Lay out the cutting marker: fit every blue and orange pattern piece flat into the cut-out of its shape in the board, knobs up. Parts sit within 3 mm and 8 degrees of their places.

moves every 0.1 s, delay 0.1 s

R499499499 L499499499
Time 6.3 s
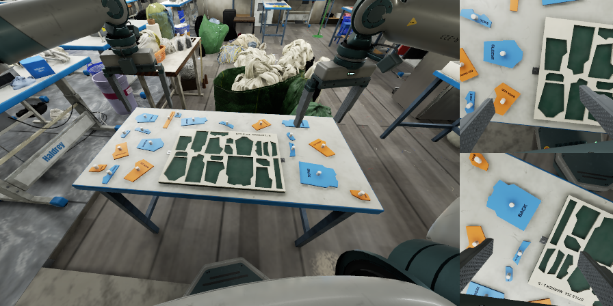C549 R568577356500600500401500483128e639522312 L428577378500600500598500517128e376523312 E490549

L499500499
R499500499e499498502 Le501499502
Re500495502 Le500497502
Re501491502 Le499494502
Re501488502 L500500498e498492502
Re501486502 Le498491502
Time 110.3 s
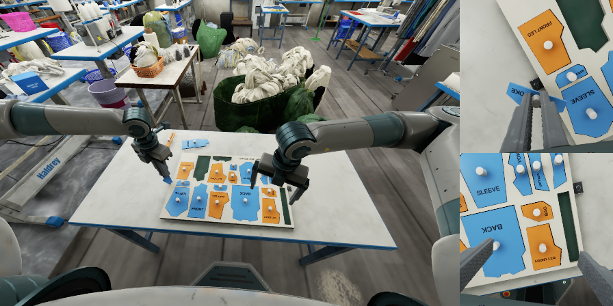C549 R538628321500600501591501458128e620557322 L434637348500600500592500462013e358544313 E504549

R572499494 L556499530500480500500
R572499494 L556499530501481500500
R571499494 L556499530501481500500
R571499493 L555499530501481500500
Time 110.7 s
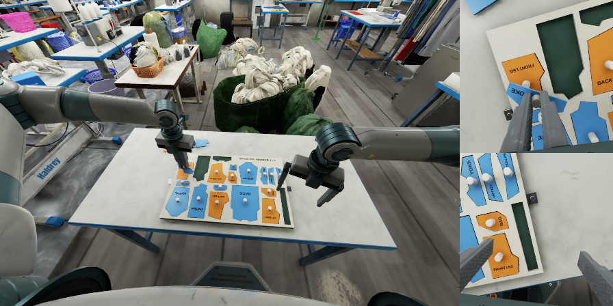C549 R562629319500600501591500458128e642555302 L452637359500600499599500483013e374543328 E504549

R571499493 L555498530501480499500
R571499494 L555499530500480499500e556502529
R571499494e529492429 L554500529501480499500e555503526
R570499494e523491432 L552502528501480500500
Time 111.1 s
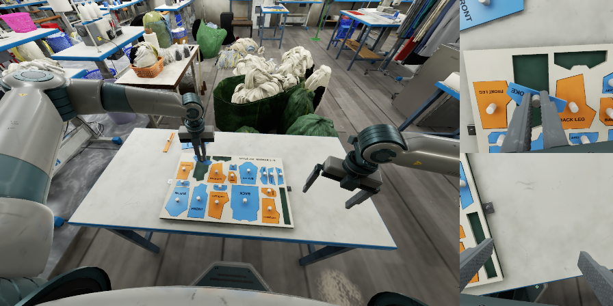C549 R585628317500600500591500458128e657553277 L470637369500600499600500506013e391545339 E504549

R569499494 L546505525501481500500
R566499494 L538510521501481499500
R559499494 L529515516501482499500
R550498495 L520518511501484499500
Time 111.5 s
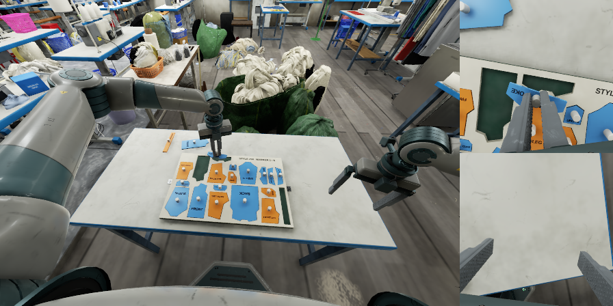C549 R607629316499600500591501458128e663551255 L484640377500600500596501528013e408547346 E504549

R538498496 L512519506500488500500
R526498498 L505516503
R515499499 L501512501
R507499499
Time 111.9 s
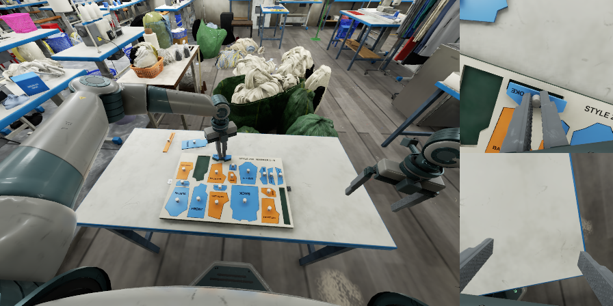C549 R620629315500600500591500458128e665550243 L489646380500600499592501540013e414551348 E504549

hold
hold
L499499499
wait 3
R498498499 L498499499
R497498499
L497499499
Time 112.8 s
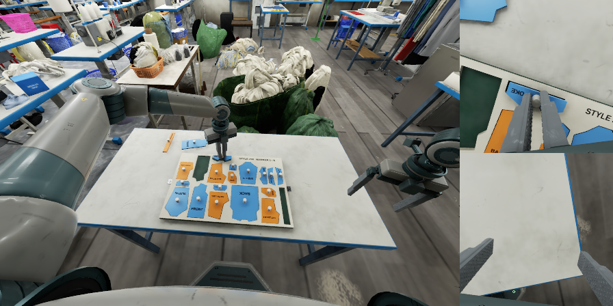C549 R621629315500600500591500458128e665550242 L489647380500600500592501540013e415553347 E504549

hold
hold
hold
L499500499
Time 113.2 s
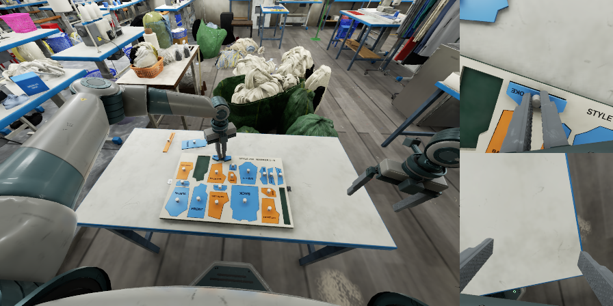C549 R621629315500600500591500458128e665550242 L488647380500600500592501540013e414553347 E504549

L499501499
L499503499
L499505499
L499506499
L499505499
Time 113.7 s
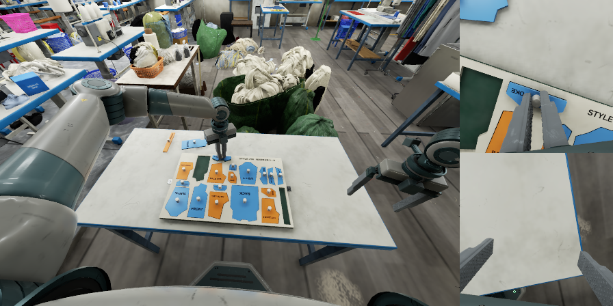C549 R621629315500600500591500458128e665550242 L488648380500600500592501540013e414553347 E504549

L499503499
L499501499501499499500
hold
hold
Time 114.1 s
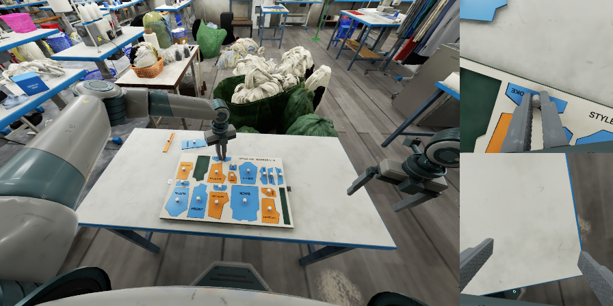C549 R621629315500600500591500458128e665550242 L488649380500600500592500540013e414554347 E504549

L499500499500500500500
R499499500
L499500499500500500511
hold
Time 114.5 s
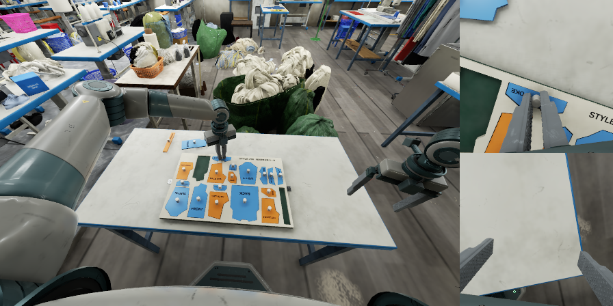C549 R621629315500600500591500458128e665550243 L488649380500600500591500541013e414554347 E504549

hold
hold
L499494499
L499485499
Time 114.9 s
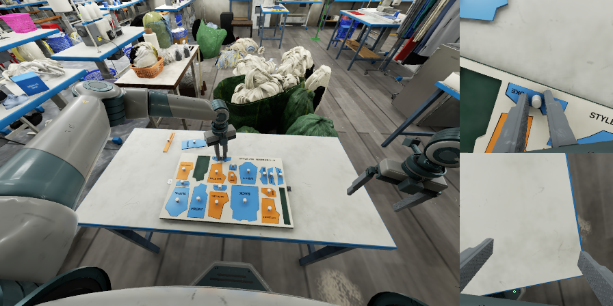C549 R621629315500600500591500458128e665550243 L488650380500600500591500541024e414554347 E504549

L498477500500500500508e498485500
L495472501
L489474506
L481479512
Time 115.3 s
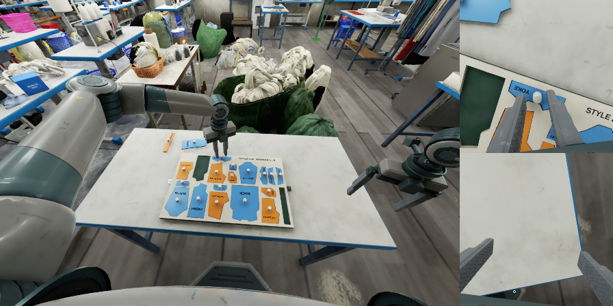C549 R621628315500600500591500458128e665550243 L488644380500600500591500541032e413550347 E504549

L471487520
L461492528
L453496533
L448498536e479502494
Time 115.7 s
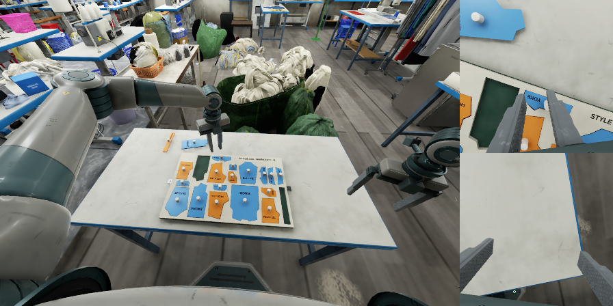C549 R621628315500600500591500458128e665550243 L480638386500600500591500541032e408548346 E504549

L447499537e483502494
L447499537e486502495
L452501534e490504496
R499499499 L459503528
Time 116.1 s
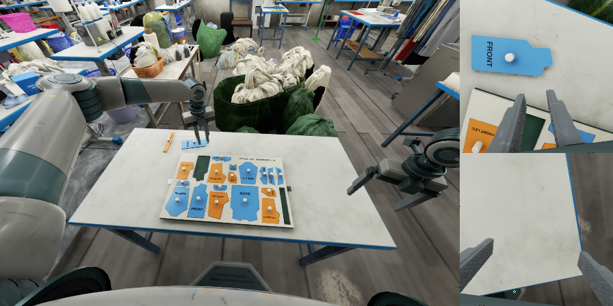C549 R621628315500600500591500458128e665550243 L463638398500600500591500541032e401548344 E504549

L469506521
L478510514
L486512508
L493512504
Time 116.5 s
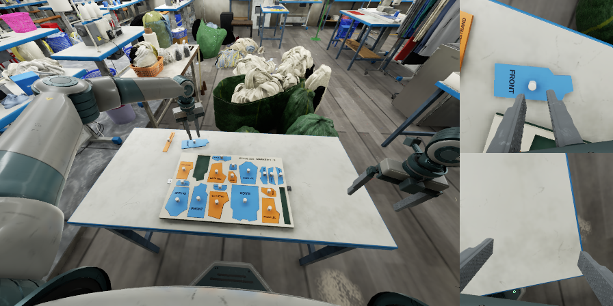C549 R621628315500600500591500458128e665550242 L452640406500600500591500541032e399550343 E504549

L497509501
hold
hold
hold
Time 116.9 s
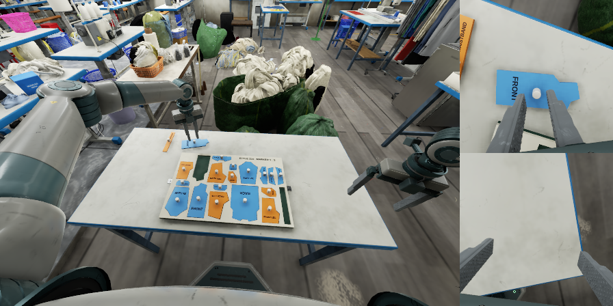C549 R621628315500600500591500458128e665550242 L451643407500600500591500541032e399552343 E504549

hold
L499505500
L499511501
L500517501
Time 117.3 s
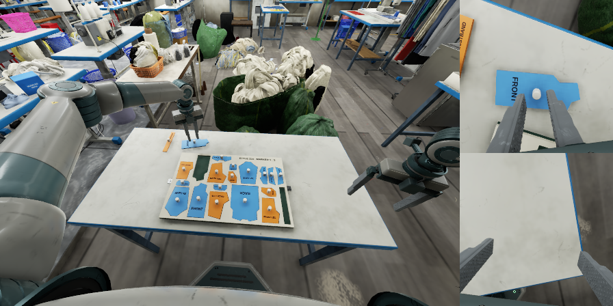C549 R621628315500600500591500458128e665550242 L451644408500600500591500541032e400552343 E504549

L500518500
L500515499
L499510499
hold
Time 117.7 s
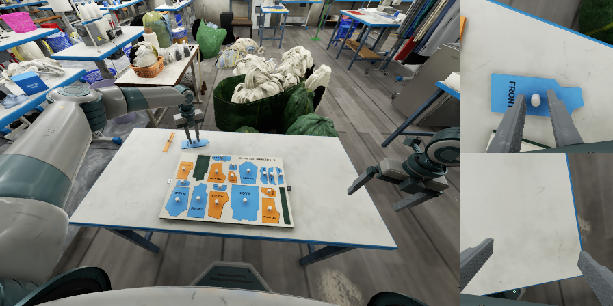C549 R621628315500600500591500458128e665550242 L451650408500600500591500541032e401556343 E504549

L499502499500500500468
hold
hold
hold
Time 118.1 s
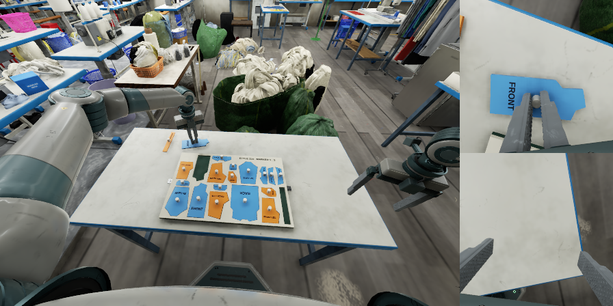C549 R621628315500600500591500458128e665550242 L451651408500600500591500541013e401557343 E504549

L499498499
L499491499
L499482499500501500500
L500472497500507500500e498482500
L501467494500514500500
L503469488500523500500
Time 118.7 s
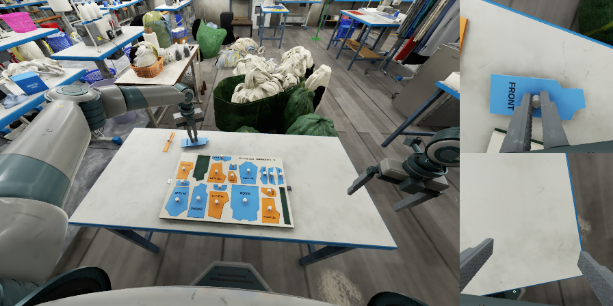C549 R621628315500600500591500458128e665550242 L451647408500600500592500539013e400554343 E504549

L504475482500531500500
L507483474500536500500
L509490468500538500500
L512494462500539500500e486495494
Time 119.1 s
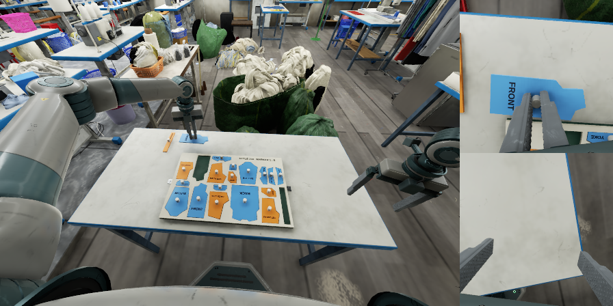C549 R621628315500600500591500458128e665550242 L452638403500600501600500509013e396549342 E504549

L513496460499539500500e489494494
L513498458499540500500e490495495
L513499458499539500500e490498495
L513500458499539500500e492500496
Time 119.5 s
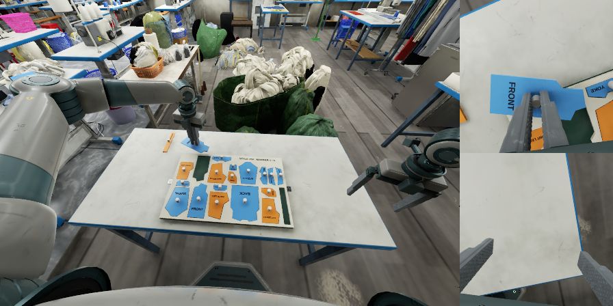C549 R621629315500600500591500458128e665550243 L457637391500600501594501465013e392547340 E504549

L513500458500539500500e494500497
L512502459500539500500e496500498
Re500499503 L511504461500539500500e497500498
L510508466499539500500e498503499
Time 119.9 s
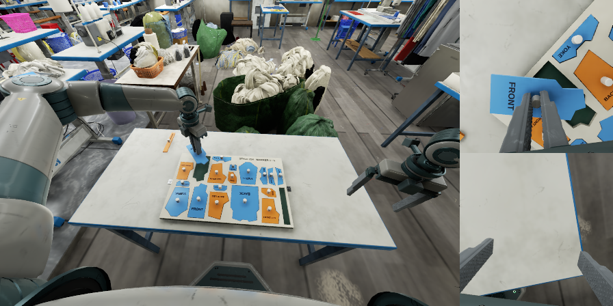C549 R621629315500600500591500458128e665550243 L461638378500600501569501428013e389547338 E504549

L509512473499538500500e501507501
L506516481499534500500e504510502
L504519487499528500500e504511502
L501518492500518500500e504510502
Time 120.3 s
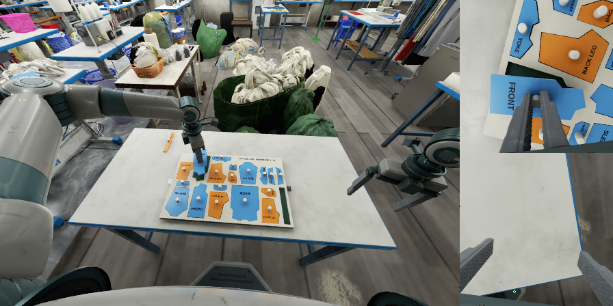C549 R621629315500600500591500458128e665550243 L464640369500600500537500407013e389548338 E504549

L500514496
hold
L499503499500501499500
L499501499
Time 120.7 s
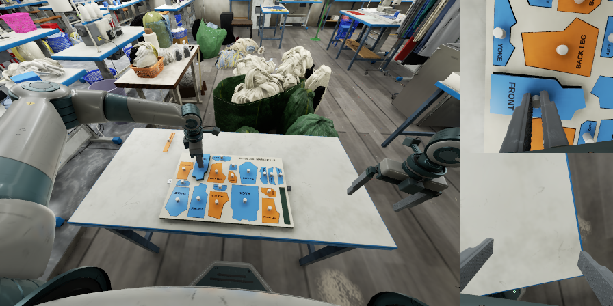C549 R621628315500600500591500458128e665550243 L465646366500600500517500401013e390551338 E504549

L499500499
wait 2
L499500499
L499501499
L499503499
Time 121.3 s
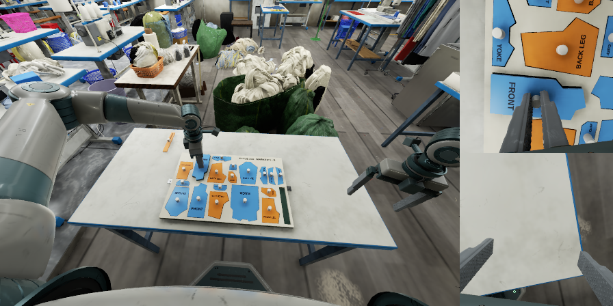C549 R621628315500600500591500458128e665550243 L465647366500600500517500401013e389551338 E504549

L499504499
L499505499
L499505499
hold
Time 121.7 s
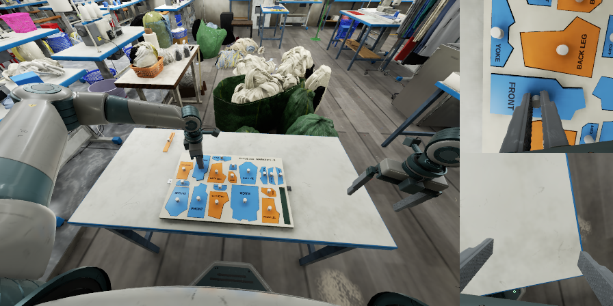C549 R621628315500600500591500458128e665550243 L465648366500600500517500401013e389552338 E504549

hold
hold
L500500499500499500511
hold
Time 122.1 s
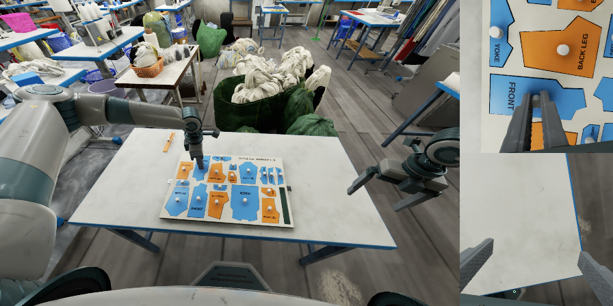C549 R621628315500600500591500458128e665550243 L465649366500600500517500401013e390552338 E504549

hold
L499499499501500500500
L499498499
L499490499
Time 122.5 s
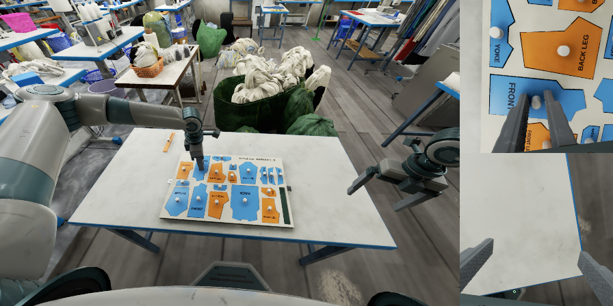C549 R621628315500600500591500458128e665550243 L465649366500600500517500401024e390553338 E504549

L498481500500500500508
L497474502
L493472504
L487477510
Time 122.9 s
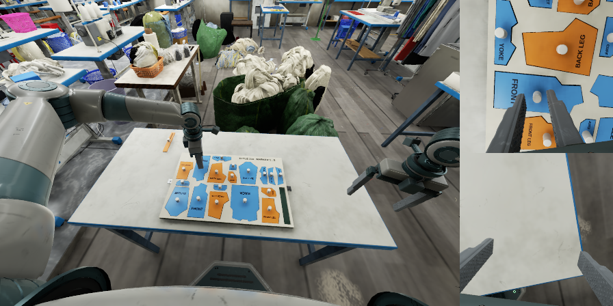C549 R621628315500600500591500458128e665550243 L465643367500600500517500401032e389550338 E504549

L479483517e489490494
L469490526e488492493
L461495533
L455498538
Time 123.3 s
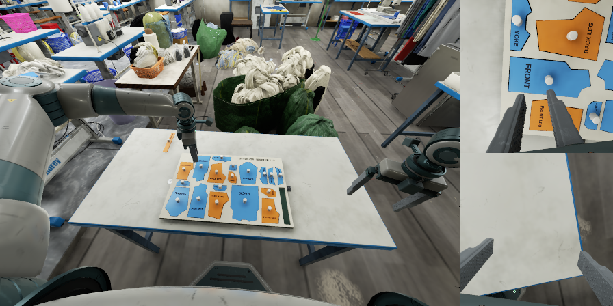C549 R621629315500600500591500458128e665550243 L459639372500600500517500401032e385547336 E504549

L452498541
L450498543
L450499543
L449499544e497504498
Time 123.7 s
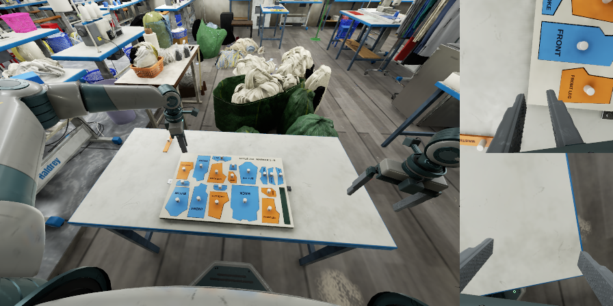C549 R621628315500600500591500458128e665550243 L443638387500600500517500401032e381547333 E504549

L450500543e501504501
L452499542e505504503
L455500539e507506504
L461501534
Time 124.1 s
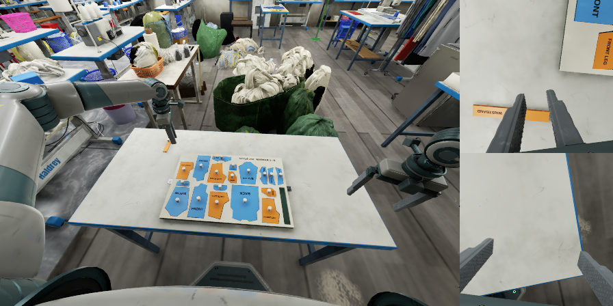C549 R621628315500600500591500458128e666550243 L427638401500600499517499401032e380548333 E504549

L467504527
L476508519
L484512512
L491512506
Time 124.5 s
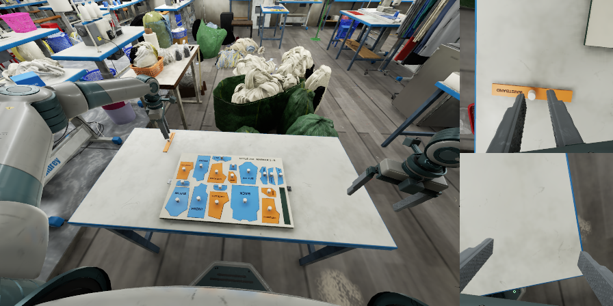C549 R621628315500600500591500458128e666550242 L416640410500600500517499401032e382551334 E504549

L496510503
hold
L499503499
hold
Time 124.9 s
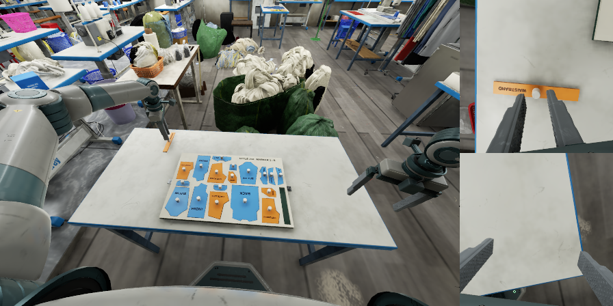C549 R621628315500600500591500458128e665550242 L415643411500600500517500401032e383553335 E504549

hold
hold
L500505500
L500512500
L500517500
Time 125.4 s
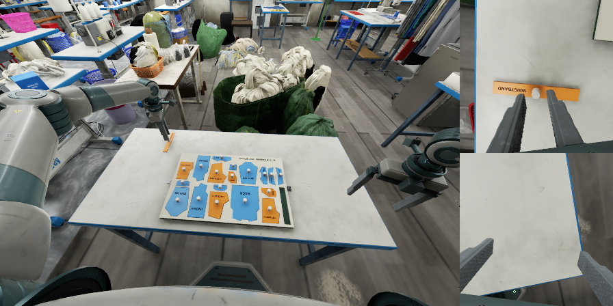C549 R621628315500600500591500458128e665550243 L415644411500600500517500401032e383554335 E504549

L500518500
L500515499
L500510499
hold
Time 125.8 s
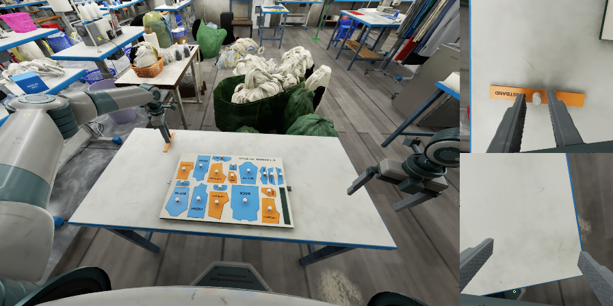C549 R621628315500600500591500458128e665550242 L415650411500600500517500401032e385557335 E504549

hold
L499500499
L499500499500500500468
hold
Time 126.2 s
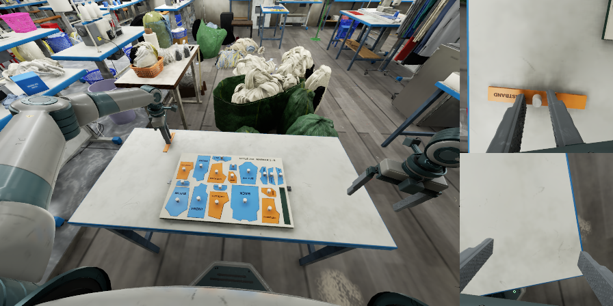C549 R621628315500600500591500458128e665550243 L415651412500600500517500401032e385558335 E504549

hold
hold
L500495499
L500487499e501493501
L501477498e500486502
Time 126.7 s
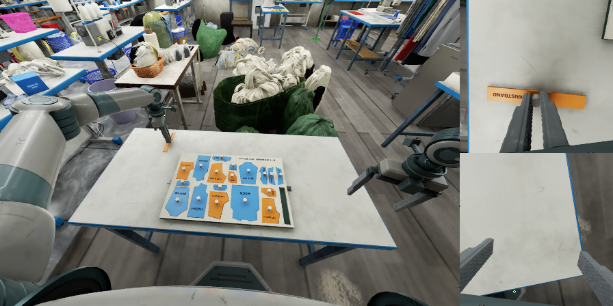C549 R621628315500600500591500458128e665550243 L415651411500600500517500401013e385558335 E504549

L503469496
L510467491
L519472485
L530479479
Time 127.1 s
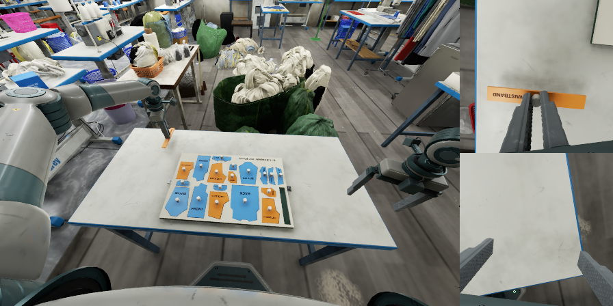C549 R621628315500600500591500458128e665550242 L416643411500600500517500401013e383552335 E504549

L540486472
L548492466e502491502
L554496463e506493503
L557498461e510494506
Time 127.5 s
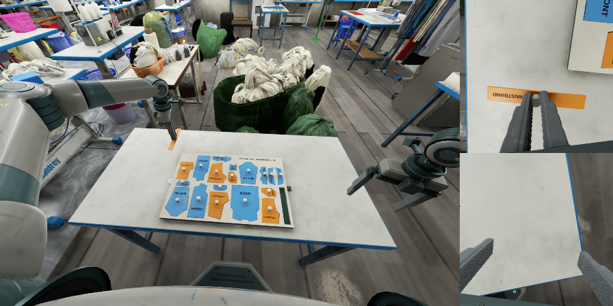C549 R621629315500600500591500458128e666550242 L430637401499600501517501402013e382549334 E504549

L558499460e514497508
L559499459e519497511
L559499459e520498511
L559499459e526498514
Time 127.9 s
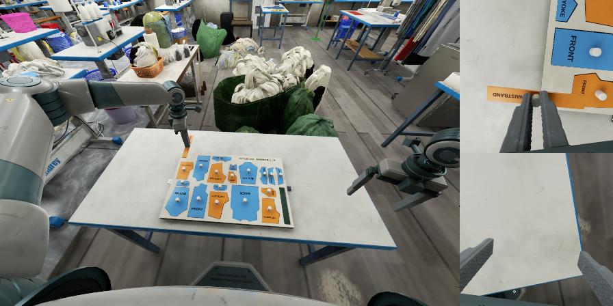C549 R621628315500600500591500458128e665550243 L450637389499600501517501402013e385546336 E504549

L558499460e528498514
L558500460e532499515
L558500460
L558499460
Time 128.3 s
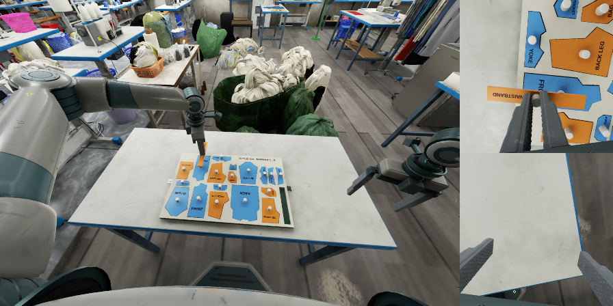C549 R621628315500600500591500458128e665550243 L467637378500600501517501402013e394545340 E504549

L558499459
L558499459
L558499459e548500514
L558499460
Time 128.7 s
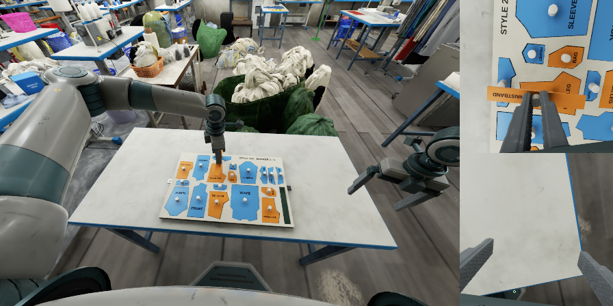C549 R621627315500600500591500458128e665550243 L488636363499600500517501402013e407545345 E504549

L558499460
L558499460
L558499460
L557499460
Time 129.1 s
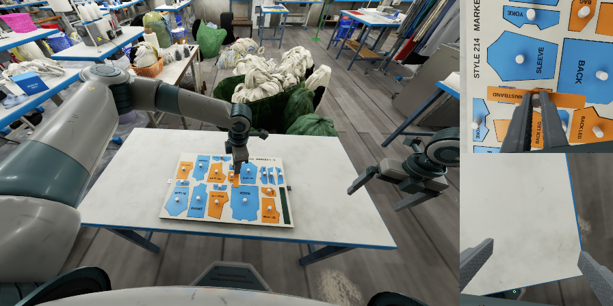C549 R621628315500600500591500458128e665550243 L508637350499600500517500402013e424546349 E504549

L558499459e560505502
L558499459e563504499
L558499459e564503496
L557501461e561504493
